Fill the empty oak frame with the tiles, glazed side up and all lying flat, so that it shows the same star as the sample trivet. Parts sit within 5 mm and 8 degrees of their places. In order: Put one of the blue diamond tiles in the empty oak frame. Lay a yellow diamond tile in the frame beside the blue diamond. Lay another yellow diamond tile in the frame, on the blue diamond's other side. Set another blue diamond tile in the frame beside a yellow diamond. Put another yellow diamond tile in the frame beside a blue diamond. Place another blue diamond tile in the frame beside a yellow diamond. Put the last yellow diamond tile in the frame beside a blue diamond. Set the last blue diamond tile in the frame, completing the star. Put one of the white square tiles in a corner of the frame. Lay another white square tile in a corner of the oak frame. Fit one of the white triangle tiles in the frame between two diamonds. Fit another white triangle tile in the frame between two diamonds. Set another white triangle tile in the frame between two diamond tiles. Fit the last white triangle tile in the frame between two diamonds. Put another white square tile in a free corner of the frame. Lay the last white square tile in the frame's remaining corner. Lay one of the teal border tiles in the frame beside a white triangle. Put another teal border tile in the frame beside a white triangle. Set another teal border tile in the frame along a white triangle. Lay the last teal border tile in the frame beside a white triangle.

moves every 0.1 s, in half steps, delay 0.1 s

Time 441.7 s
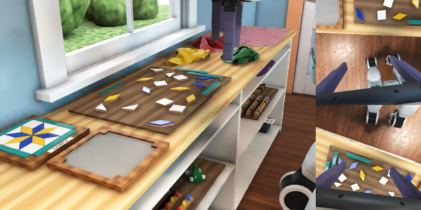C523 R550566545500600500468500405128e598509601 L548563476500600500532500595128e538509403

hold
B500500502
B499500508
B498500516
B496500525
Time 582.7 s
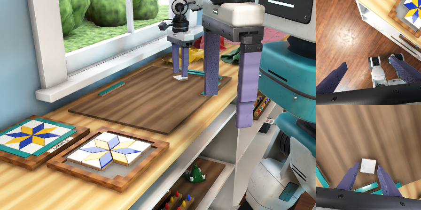C523 R520615593500600500452500588054e591525581 L528563386500600500477500597128e563511321

R500518500
R500518500
R500512500
hold
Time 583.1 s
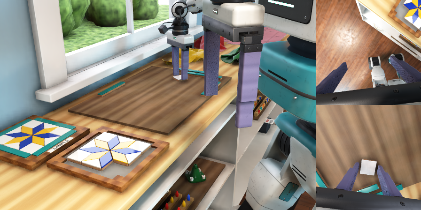C523 R520618593500600500452500588054e590525581 L528563386500600500477500597128e563511321

hold
R500500500500500500484
hold
hold
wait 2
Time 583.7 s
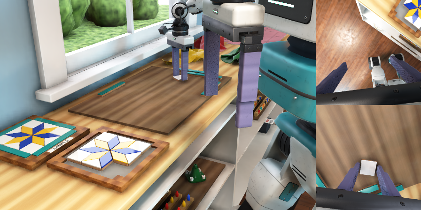C523 R520618593500600500452500588043e590525581 L528563386500600500477500597128e563511321

hold
R500498500500500500494
R500486500
R501474496
R495472480500498500500e509504498
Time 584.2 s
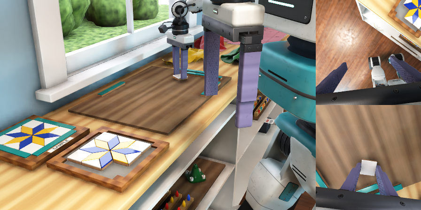C523 R520616593500600500452500588043e590525581 L528563386500600500477500597128e563511321

R488476458500496500500
R481484435500494500500
R475494418500492500500
R472500404498490500500e466500506
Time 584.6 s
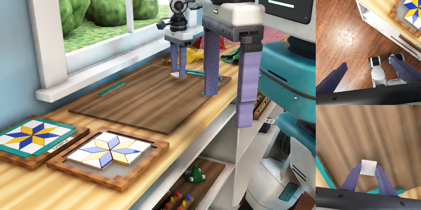C523 R517612582500600501449499586043e590525581 L528563386500600500477500597128e563511321

R470500398498490500500e457502506
R470500396500490500500e449502506
R470500396500490500500e441504504
R470500398498490500500
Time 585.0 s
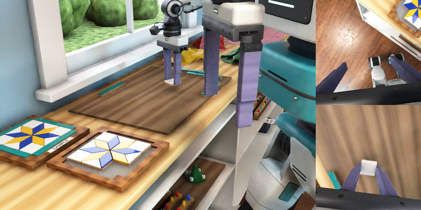C523 R511612560500600501443499582043e581524582 L528563386500600500477500597128e563511321

R468500397498490501500
R470500396498490500500
R470500396498490500500
R470500396500490500500
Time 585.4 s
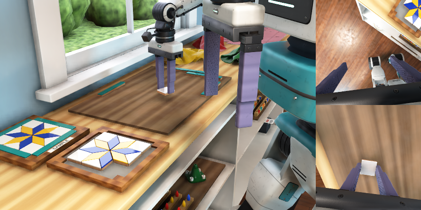C523 R504612537500600500436500577043e564525581 L528563386500600500477500597128e563511321

R470500398500490502500
R470498398498490501500
R470498396498490500500
R470500396500490500500e399494442
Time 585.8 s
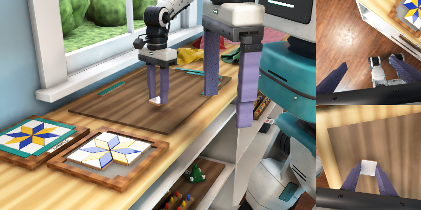C523 R497612514500600500431500572043e542525575 L528563386500600500477500597128e563511321

R468500397500488502500
R468498397498490501500
R472500398498490500500
R470500398500490500500
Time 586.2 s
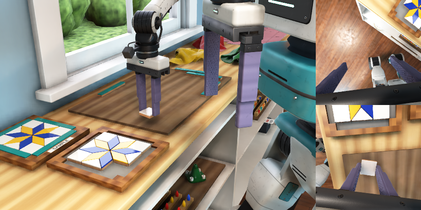C523 R491612491500600500425500567043e520524560 L528563386500600500477500597128e563511321

R468500395500490502500e435498412
R470500396498490501500
R470498398498490501500
R470498398498490500500
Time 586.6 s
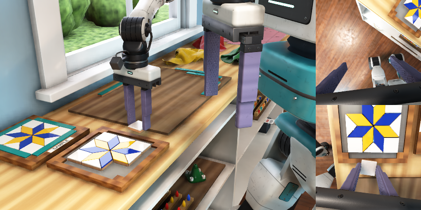C523 R484612468500600500420500561043e506525540 L528563386500600500477500597128e563511321

R468500397500490500500
R470500396500488502500
R472500398500488502500
R472502406498492501500
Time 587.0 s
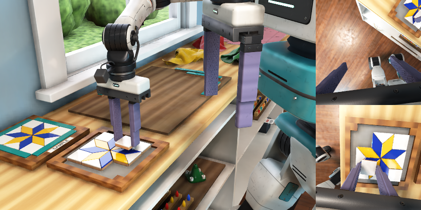C523 R478612445501600501416500554043e498527518 L528563386500600500477500597128e563511321

R475504419498492501500
R482510442
R487512462500496502500
R492508484
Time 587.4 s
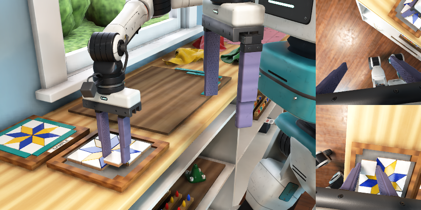C523 R473614429501600500413500549043e498530499 L528563386500600500477500597128e563511321

hold
R500500500
hold
hold
R500502500
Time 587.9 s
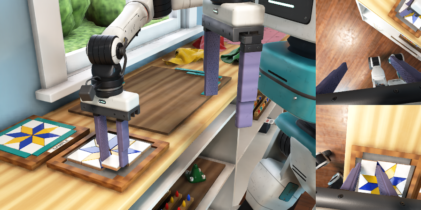C523 R472614428500600500413500549043e498531497 L528563386500600500477500597128e563511321

R500504500
R500508500
R500510500
R502508500
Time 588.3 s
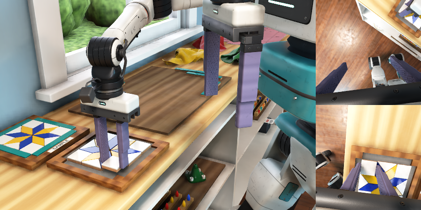C523 R472616428500600500413500549043e498531496 L528563386500600500477500597128e563511321

R500506502
R500504502
hold
hold
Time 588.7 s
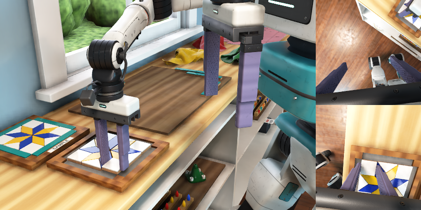C523 R473617428500600500413500549043e498532496 L528563386500600500477500597128e563511321

R500500500500500500510
R500500500500500500506
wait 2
R500498500
R500494500
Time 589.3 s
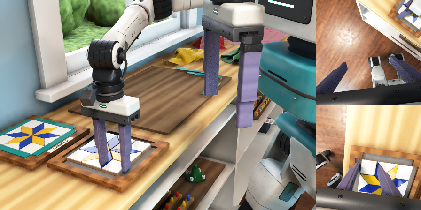C523 R473617428500600500413500549050e498532496 L528563386500600500477500597128e563511321

R501486502500500500480
R510478517
R520474536
R531482557
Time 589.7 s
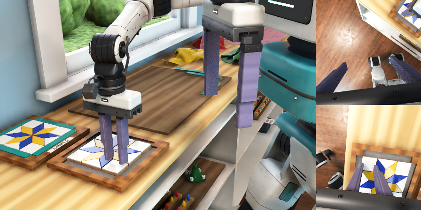C523 R474613431500600500413500549029e498530499 L528563386500600500477500597128e563511321

R541492574
R547500584
R550500589e514484592
R551500591
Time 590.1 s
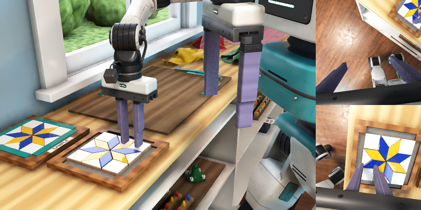C523 R483612447499600500413500549029e498527516 L528563386500600500477500597128e563511321

R551500591
R551502591
R551500591
R551500591
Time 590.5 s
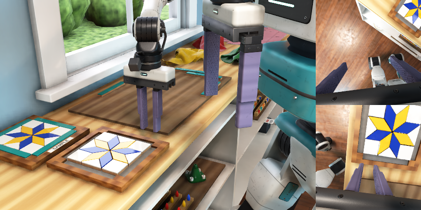C523 R495611467499600500413500549029e504525537 L528563386500600500477500597128e563511321

R550500591
R550502591
R547502592
R543500593
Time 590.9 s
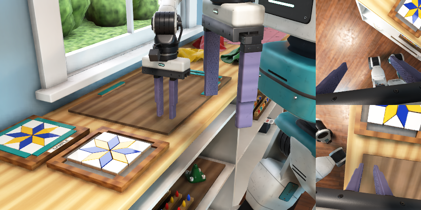C523 R506612487500600500413500549029e517525557 L528563386500600500477500597128e563511321

R540500595
R535500597
R531500598
R531500600
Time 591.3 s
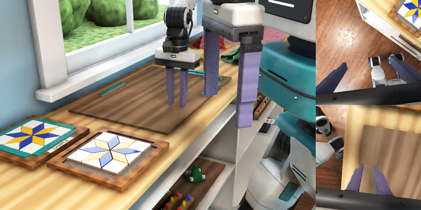C523 R514611508500600500413500549029e540525574 L528563386500600500477500597128e563511321

R531502600e632502533
R535500597e634506523
R543500593
R552500589
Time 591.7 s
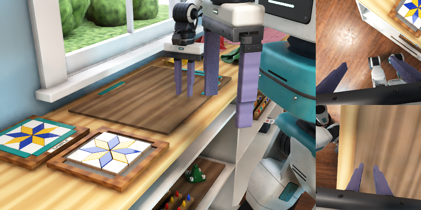C523 R521611530500600499413500549029e569525582 L528563386500600500477500597128e563511321

R557500586
R564500582
R567500577e614486465
R568504564e603486460
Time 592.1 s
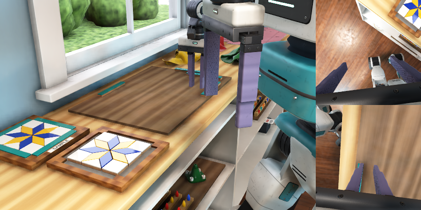C523 R535611549500600500413500549029e597523579 L528563386500600500477500597128e563511321

R564508551e582482461
R546514538
R527518525e519482488
R513512514e505484497
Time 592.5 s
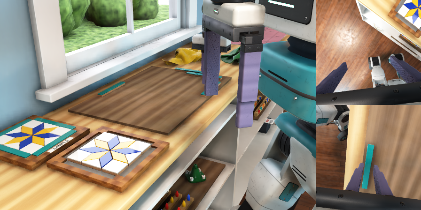C523 R546614559500600500413500549029e615520571 L528563386500600500477500597128e563511321

hold
hold
hold
R498508500
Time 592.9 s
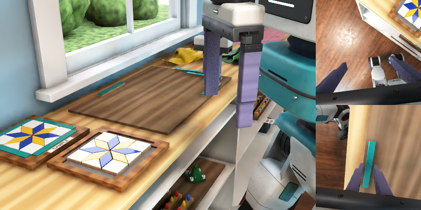C523 R547615560500600500413500549029e616518570 L528563386500600500477500597128e563511321

R498516500
R500518500
R500512500e488490505
R500506500
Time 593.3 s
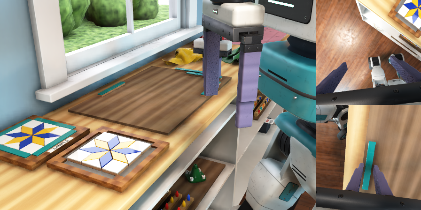C523 R547618560500600500413500549029e614518571 L528563386500600500477500597128e563511321

hold
hold
R500500500500500500484
hold
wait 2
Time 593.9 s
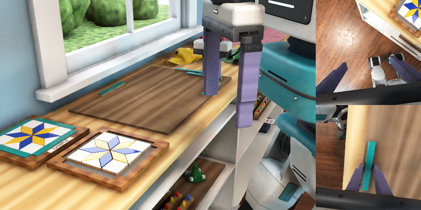C523 R547618560500600500413500549029e613517572 L528563386500600500477500597128e563511321

hold
hold
R500496500500500500494
R500486500
R499474498
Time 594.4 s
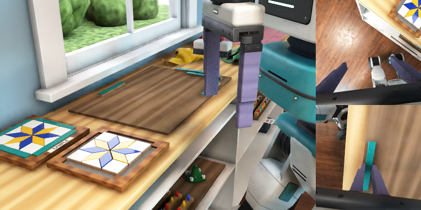C523 R547618560500600500413500549018e613517572 L528563386500600500477500597128e563511321

R487472484
R472474470
R451486457
R437496447e422528538
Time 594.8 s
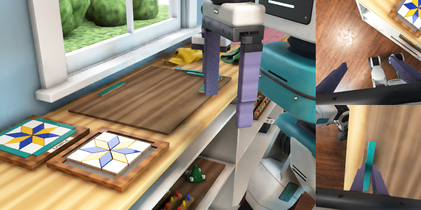C523 R544612557500600501413500549018e612516573 L528563386500600500477500597128e563511321

R431500437
R432500427
R435498420
R441498415498500501500
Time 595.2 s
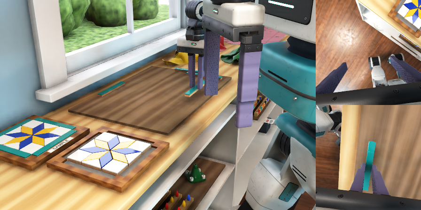C523 R530612543501600501413500549018e590521581 L528563386500600500477500597128e563511321

R450500409
R460500405
R469500402
R476500399
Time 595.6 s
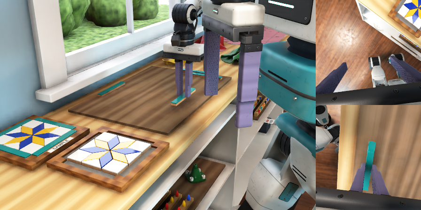C523 R519612523500600500413500549018e562524581 L528563386500600500477500597128e563511321

R482500399e376504453
R482500399
R480498400
R478500400
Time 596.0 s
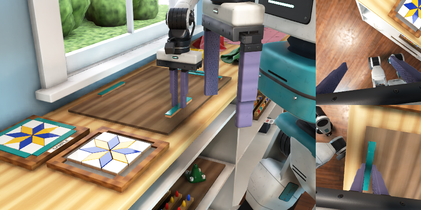C523 R514612501500600500413500549018e534525571 L528563386500600500477500597128e563511321

R469500402
R462498404
R460498405
R457500407
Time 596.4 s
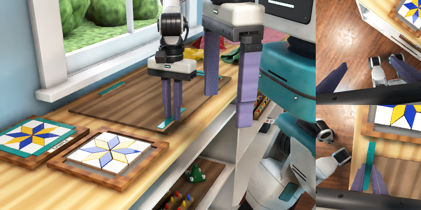C523 R507612480500600500413500549018e514527552 L528563386500600500477500597128e563511321

R455500406500500502500e450502405
R455500406e457498407
R455498408
R454498410
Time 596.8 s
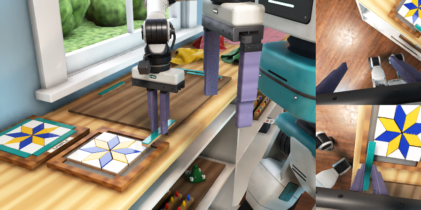C523 R498612459500600501413500549018e502528532 L528563386500600500477500597128e563511321

R459502418
R465506427
R474508446
R483510467
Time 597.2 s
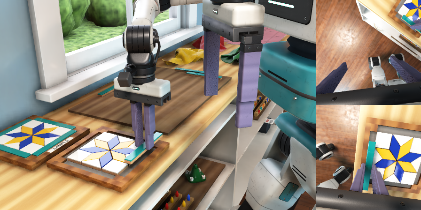C523 R489612440500600501413500549018e498530513 L528563386500600500477500597128e563511321

R491508485
hold
hold
hold
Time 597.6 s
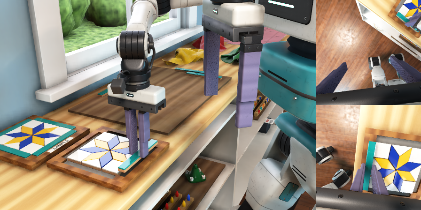C523 R487614436500600500413500549018e498531509 L528563386500600500477500597128e563511321

R500502500
R500504500
R500508500
R500508500
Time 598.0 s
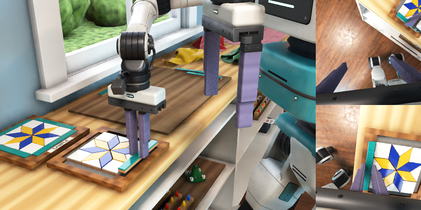C523 R487615436500600500413500549018e498531509 L528563386500600500477500597128e563511321

R498506500
R498504501
R498504501
R500506502
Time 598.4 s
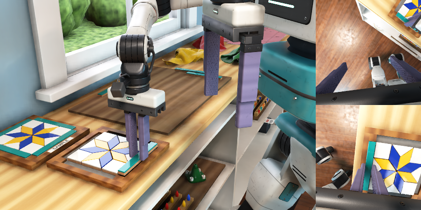C523 R486616436500600500413500549018e498532509 L528563386500600500477500597128e563511321

R500504500
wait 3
R500500500500500500510
R500500500500500500506
hold
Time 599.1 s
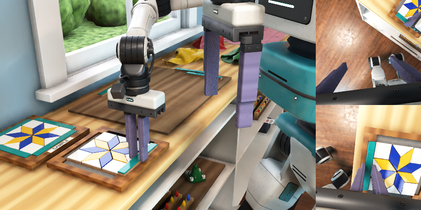C523 R486617436500600500413500549018e498533509 L528563386500600500477500597128e563511321

hold
hold
hold
R500496500
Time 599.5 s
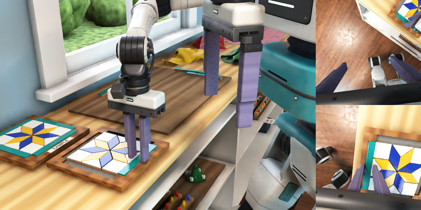C523 R486617436500600500413500549024e498533509 L528563386500600500477500597128e563511321

R500490500
R503482511500502500505
R511476530500508500500
R518476552500514500500
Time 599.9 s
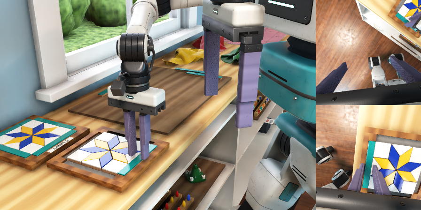C523 R487615437500600500413500549024e498532510 L528563386500600500477500597128e563511321

R527488575500520498500
R533496591500526498500
R535500599500528500500
R536500602500528500500e536488596
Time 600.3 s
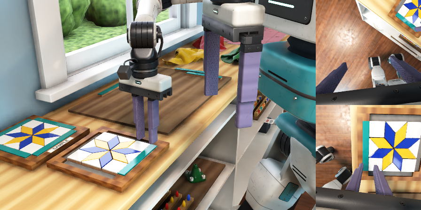C523 R492612452500600500421500562029e500529526 L528563386500600500477500597128e563511321

R536500602502528499500
R536500602502528499500
R538502602500528498500
R538502602500528498500
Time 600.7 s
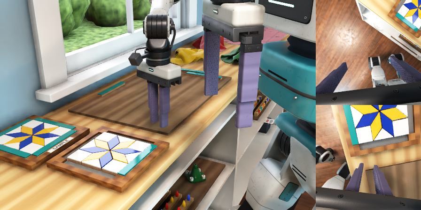C523 R500611475499600500436500577029e510527548 L528563386500600500477500597128e563511321

R536500602502528499500
R536500602502528499500
R538500602500528500500
R538500604500528500500
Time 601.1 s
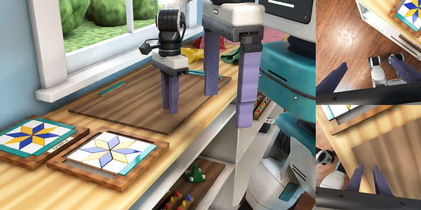C523 R508611497500600500454500589029e529527567 L528563386500600500477500597128e563511321

R536500604502528499500
R536500602502528499500
R536500602500528498500e629488528
R536500604500530498500e630490518
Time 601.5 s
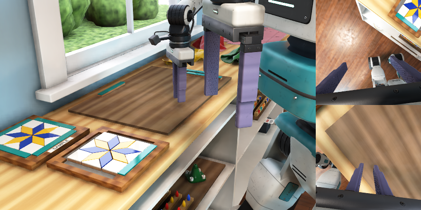C523 R516611520500600500475500597029e557524580 L528563386500600500477500597128e563511321

R536500604502530500500e625492504
R538502602502528500500e617490494
R536502602502528500500e603492484
R536500602500528498500
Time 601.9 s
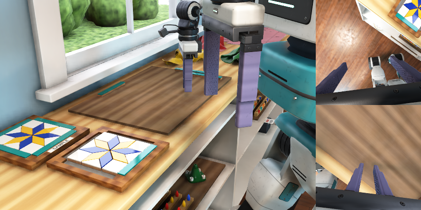C523 R525611543500600499496501600029e586522582 L528563386500600500477500597128e563511321

R536498602500528498500
R536500604502528500500
R538502604502528500500e555496479
R538500602502528499500e544500482
